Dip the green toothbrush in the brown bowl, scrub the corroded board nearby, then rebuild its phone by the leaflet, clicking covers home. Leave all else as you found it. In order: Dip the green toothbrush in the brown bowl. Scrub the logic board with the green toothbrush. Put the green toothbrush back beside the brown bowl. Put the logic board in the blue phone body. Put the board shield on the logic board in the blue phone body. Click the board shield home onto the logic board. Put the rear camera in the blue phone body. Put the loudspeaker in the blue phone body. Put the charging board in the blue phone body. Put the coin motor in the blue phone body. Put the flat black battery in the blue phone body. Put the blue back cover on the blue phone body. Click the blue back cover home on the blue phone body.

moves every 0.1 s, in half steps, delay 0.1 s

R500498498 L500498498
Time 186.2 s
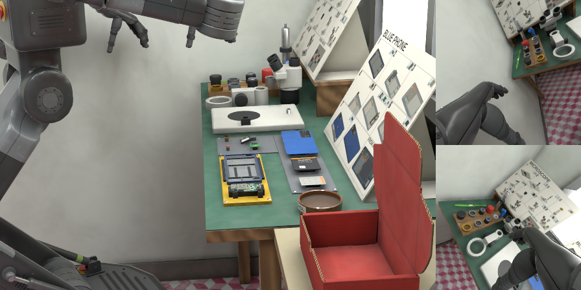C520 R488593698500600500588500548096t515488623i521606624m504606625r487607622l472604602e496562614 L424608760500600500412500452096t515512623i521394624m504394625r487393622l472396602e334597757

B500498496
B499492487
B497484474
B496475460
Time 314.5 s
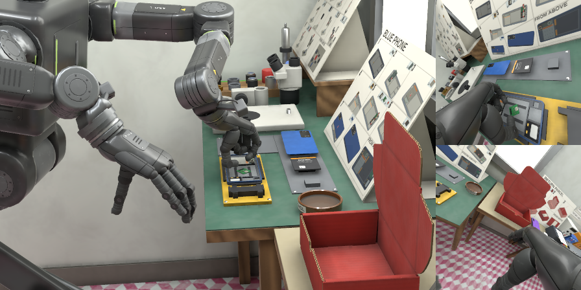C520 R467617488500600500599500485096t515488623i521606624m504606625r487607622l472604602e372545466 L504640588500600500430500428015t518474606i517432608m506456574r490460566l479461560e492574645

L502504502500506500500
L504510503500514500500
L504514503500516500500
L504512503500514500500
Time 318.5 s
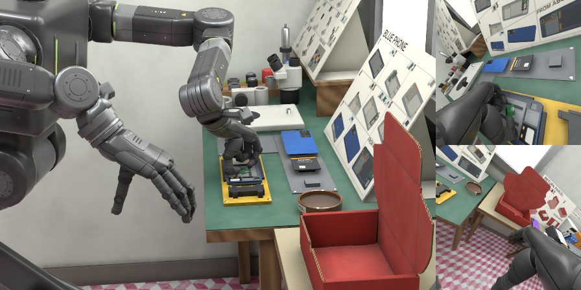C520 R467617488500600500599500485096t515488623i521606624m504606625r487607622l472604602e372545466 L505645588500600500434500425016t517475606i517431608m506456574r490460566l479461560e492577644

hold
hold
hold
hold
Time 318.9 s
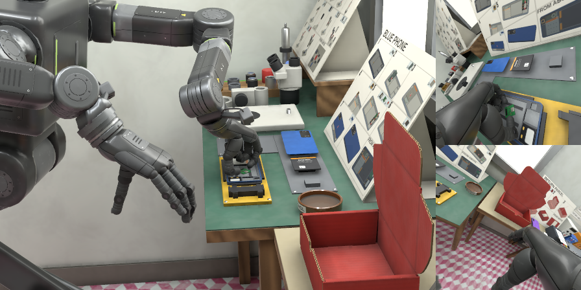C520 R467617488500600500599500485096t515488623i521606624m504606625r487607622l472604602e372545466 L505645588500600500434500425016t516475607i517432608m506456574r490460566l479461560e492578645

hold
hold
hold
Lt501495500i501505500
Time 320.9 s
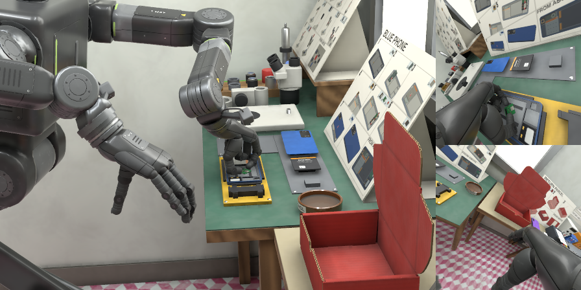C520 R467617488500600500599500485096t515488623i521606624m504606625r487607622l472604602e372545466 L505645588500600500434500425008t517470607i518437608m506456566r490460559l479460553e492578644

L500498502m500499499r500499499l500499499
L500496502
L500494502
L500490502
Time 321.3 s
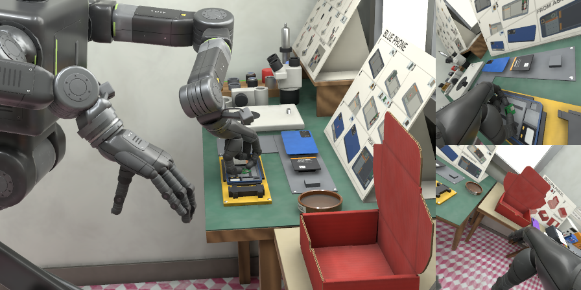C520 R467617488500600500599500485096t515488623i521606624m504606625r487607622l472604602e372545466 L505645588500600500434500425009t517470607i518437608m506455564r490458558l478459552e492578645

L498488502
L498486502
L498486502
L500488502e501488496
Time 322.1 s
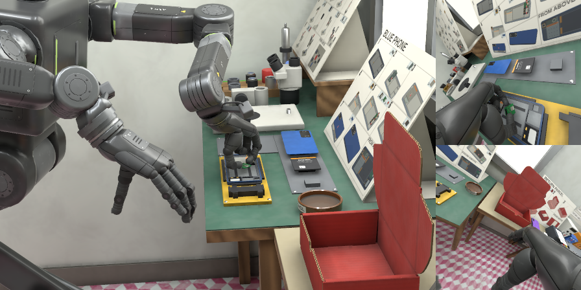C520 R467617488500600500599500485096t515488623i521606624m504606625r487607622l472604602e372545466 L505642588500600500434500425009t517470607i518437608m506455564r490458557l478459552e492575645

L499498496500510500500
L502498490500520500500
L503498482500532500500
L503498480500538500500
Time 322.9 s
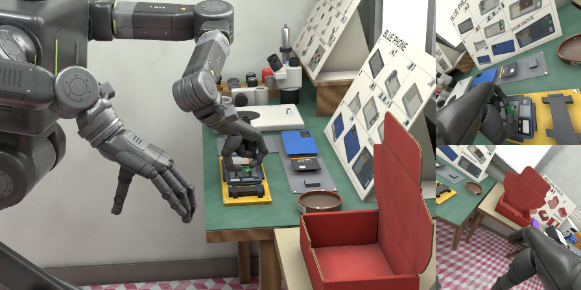C520 R467617488500600500599500485096t515488623i521606624m504606625r487607622l472604602e372545466 L507642583500600500414500450009t517470607i518437608m506455564r490458557l478459552e492573645

L504498476500542500500
L503498478500542500500
L503498482500536500500
L502498486498528500500
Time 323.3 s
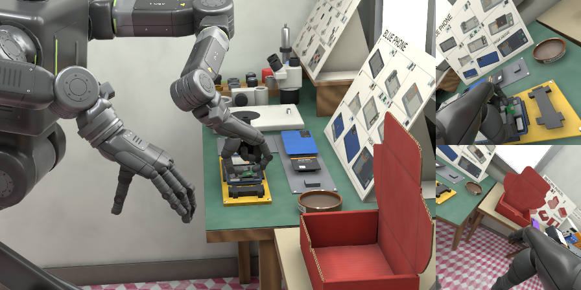C520 R467617488500600500599500485096t515488623i521606624m504606625r487607622l472604602e372545466 L507642578500600500403500476009t517470607i518437608m506455564r490458557l478459552e492570646

L501502492498516500500
L500504498
hold
hold
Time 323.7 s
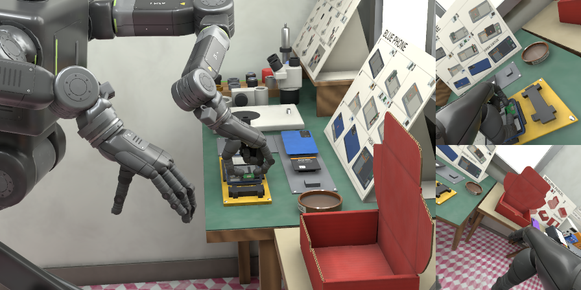C520 R467617488500600500599500485096t515488623i521606624m504606625r487607622l472604602e372545466 L508643575500600500401500489009t517470607i518437608m506455564r490458557l478459552e493570648

hold
hold
hold
hold
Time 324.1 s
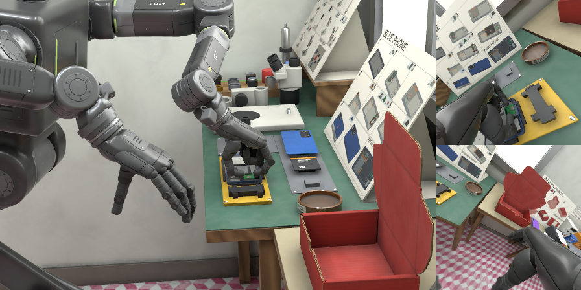C520 R467617488500600500599500485096t515488623i521606624m504606625r487607622l472604602e372545466 L508643576500600500401500489009t517470607i518437608m506455564r490458557l478459552e493570648

hold
L498502502
L496504501500498500500
hold
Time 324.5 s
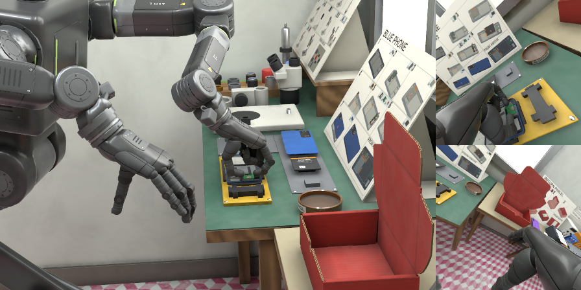C520 R467617488500600500599500485096t515488623i521606624m504606625r487607622l472604602e372545466 L508643576500600500401500489009t517470607i518437608m506455564r490458557l478459552e493570648

hold
hold
hold
hold
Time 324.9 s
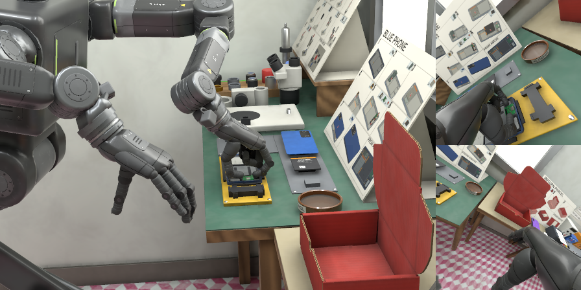C520 R467617488500600500599500485096t515488623i521606624m504606625r487607622l472604602e372545466 L508644575500600500401500488009t517470607i518437608m506455564r490458557l478459552e493570647

hold
Lt500499499i500503499
Lt501500500i500501500
Lt500501500i500499500
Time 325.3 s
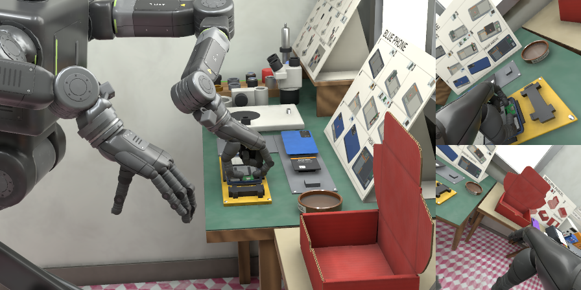C520 R467617488500600500599500485096t515488623i521606624m504606625r487607622l472604602e372545466 L508644575500600500401500488009t518470607i518437608m506455564r490458557l478459552e493570647

Lt500502500i500498500
Lt499503500i500497500
Lt499503500i499496500m500501504r500501503l500502502
Lm500501507r500503503l501502503
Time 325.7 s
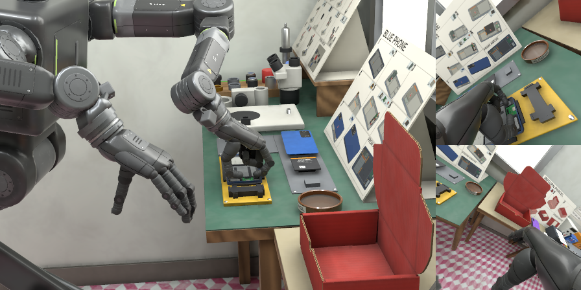C520 R467617488500600500599500485096t515488623i521606624m504606625r487607622l472604602e372545466 L508644575500600500401500488012t518472607i518436608m506455564r490458557l478459552e493570647

Lm500501507r500501506l501503504
Lm500500505l500501505
Lm500500503l500500504
Lm500500502r500500502
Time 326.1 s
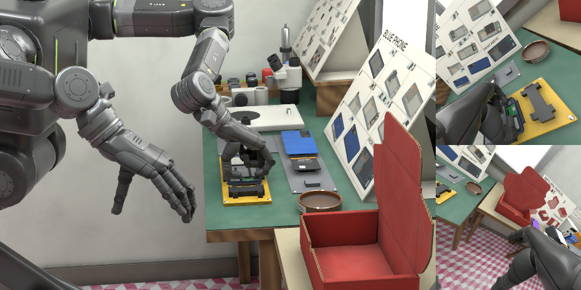C520 R467617488500600500599500485096t515488623i521606624m504606625r487607622l472604602e372545466 L508644575500600500401500488014t517474607i517433608m506457572r490460563l479462556e493570647

Lr500500502
Lm500500501l500500501
Lt501497500i501503500
L498490502t500497499i500503499
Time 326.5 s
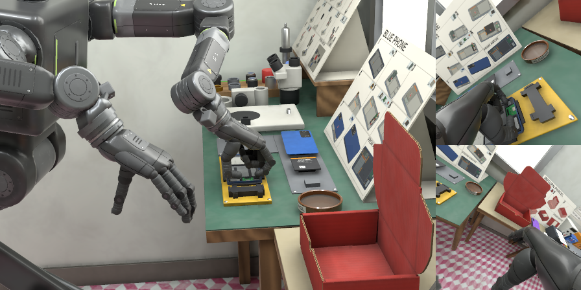C520 R467617488500600500599500485096t515488623i521606624m504606625r487607622l472604602e372545466 L508644575500600500401500488014t517474607i517433608m506457574r490460565l479461559e493570647

L497478504t501490496i502509496m500500498r500500498l500500498
L495460517t500497500i500502500m499500500r500500501l501500500
L494450539t501496498i501506498m500500499r500500499l501500499e500462536
L487458571500502498500t500504502i499498502m500500501r500500501l500500501e500462565
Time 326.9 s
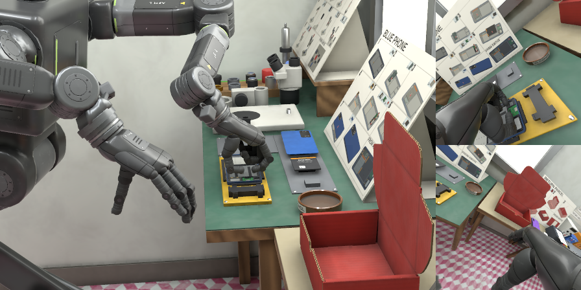C520 R467617488500600500599500485096t515488623i521606624m504606625r487607622l472604602e372545466 L507640576500600500401500488004t518467605i519439606m506457573r490460565l479461558e493569649

L481474594500504500500t500500499i500502500e494472586
L479492608500506500500t499502502i499497502l500500501e489486604
L480498610500506500500t500501501e481490606
L478504610502506500500e475494607
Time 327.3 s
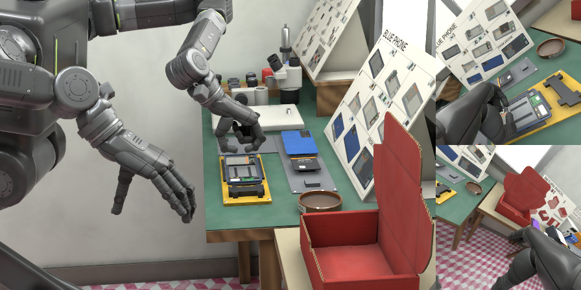C520 R467617488500600500599500485096t515488623i521606624m504606625r487607622l472604602e372545466 L504634592500600500401500490005t518468605i518439607m506457574r490460566l479461559e492563665

L478504610502506500500i500499500e466494610
L479504608500506502500e456496610
L479504606500506502500e448498611
L483502592e448496597
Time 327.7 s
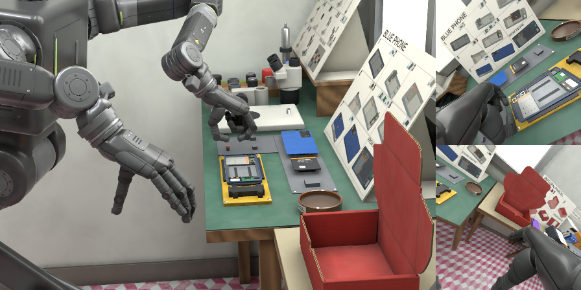C520 R467617488500600500599500485096t515488623i521606624m504606625r487607622l472604602e372545466 L500635613500600500400500494008t518469606i518437608m506457574r490460566l479461560e485562686

L486502573500504500500
L493502541
L495504517
L500504502
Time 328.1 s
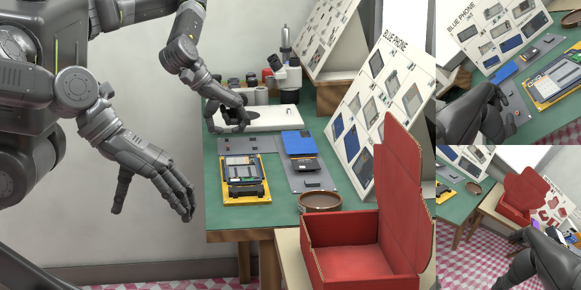C520 R467617488500600500599500485096t515488623i521606624m504606625r487607622l472604602e372545466 L498636627500600499400500497008t518469606i518437608m506457574r490460566l479461560e476562701

hold
hold
hold
L500512498
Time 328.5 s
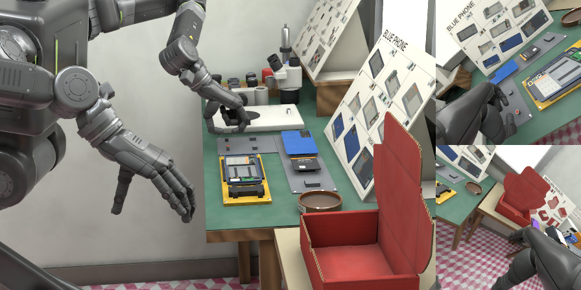C520 R467617488500600500599500485096t515488623i521606624m504606625r487607622l472604602e372545466 L498637627500600500400500497008t518469606i518437608m506457574r490460566l479461560e476562701

L503526492
L503534492
L503532496
L500522500
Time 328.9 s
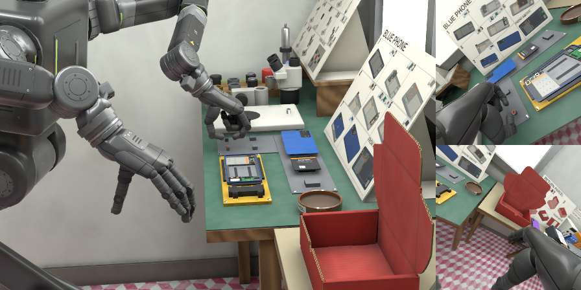C520 R467617488500600500599500485096t515488623i521606624m504606625r487607622l472604602e372545466 L498641626500600500400500497008t518469606i518437608m506457574r490460566l479461560e478565700

L498514502
L500504500
hold
hold
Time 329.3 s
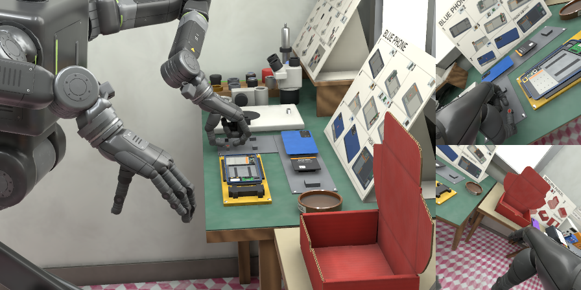C520 R467617488500600500599500485096t515488623i521606624m504606625r487607622l472604602e372545466 L498644626500600500400500497008t518469606i518437608m506457574r490460566l479461560e478567699

hold
Lt500497500i500503500
Lt500495500i501505500
Li501505500
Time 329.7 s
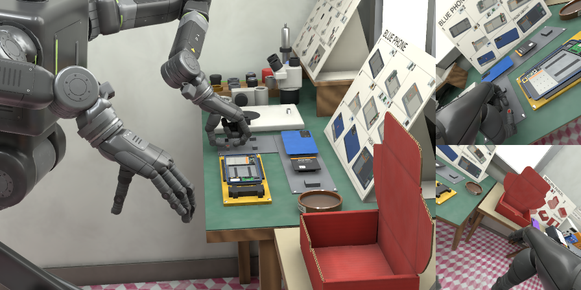C520 R467617488500600500599500485096t515488623i521606624m504606625r487607622l472604602e372545466 L498644626500600500400500497007t518469606i518437608m506457574r490460566l479461560e478567699

Li501505500
Li500505500
Lt500499500i500505500
Lt500498500i500503500
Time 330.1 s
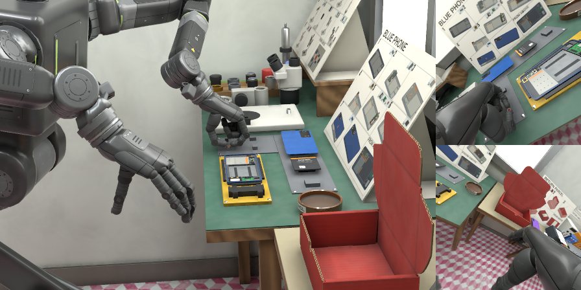C520 R467617488500600500599500485096t515488623i521606624m504606625r487607622l472604602e372545466 L498644626500600500400500497000t518464606i519444608m506457574r490460566l479461560e478567699

Lt500500499i500502499
Lt500498497i501503497m500500497r500500497l500500498
Ll501500497
L500500502t501495498i501505498m500500497
